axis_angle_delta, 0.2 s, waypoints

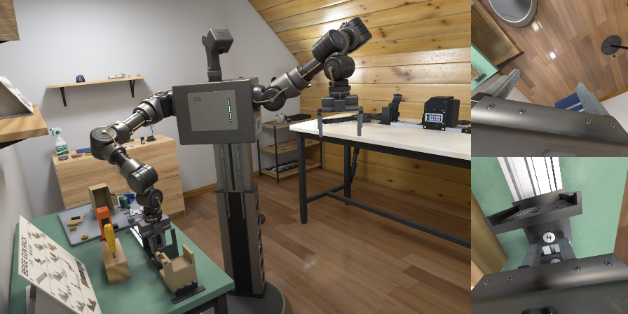R 495 -147 892, 0 1 -100, -73 69 0, 31. L 353 513 1282, 0 0 -100, 0 100 0, 110. Base. Camera 1465 471 1527, -92 -27 -27, -25 96 -9

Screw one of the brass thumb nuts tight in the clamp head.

right position: 0.1 -0.1 1.3
left position: 0.0 0.0 0.0
base: 0.0 0.0 0.0
